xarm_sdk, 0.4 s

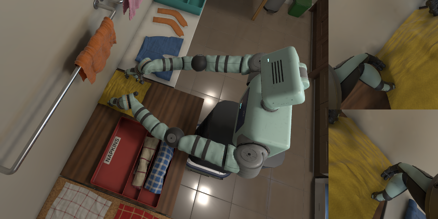R 727 -117 13, 1 -1 -100, 100 -5 1, 49, tips 13 9 104, 18 70 105, 4 70 106. L 738 86 14, 1 0 -100, -100 5 -1, 48, tips 13 -9 105, 18 -69 105, 4 -70 105. Base. Camera 424 425 1024, 4 -38 -92, -95 -31 8
right.set_servo_cartesian([726.6, -117.5, 12.8, 179.6, 0.4, 87.1])
right.set_gripper_position(513)
right.move_thumb(12.5, 8.7, 104.5)
right.move_index(17.9, 69.6, 105.3)
right.move_middle(3.7, 70.3, 105.6)
left.set_servo_cartesian([737.5, 85.6, 14.1, -179.4, -0.2, -93.0])
left.set_gripper_position(509)
left.move_thumb(12.7, -8.8, 104.7)
left.move_index(17.9, -69.4, 105.0)
left.move_middle(3.6, -69.7, 105.1)
base.move(0.0, 0.0, 0.0)

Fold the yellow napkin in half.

right.set_servo_cartesian([726.7, -117.3, 10.3, 179.5, 0.4, 87.1])
right.set_gripper_position(517)
right.move_thumb(12.2, 8.6, 104.9)
right.move_index(18.1, 70.2, 105.1)
right.move_middle(3.7, 70.2, 105.7)
left.set_servo_cartesian([737.2, 85.3, 10.1, -179.4, -0.2, -93.0])
left.set_gripper_position(513)
left.move_thumb(12.9, -8.8, 104.7)
left.move_index(17.8, -69.5, 105.0)
left.move_middle(3.7, -69.7, 105.1)
base.move(-0.1, 0.0, 0.0)
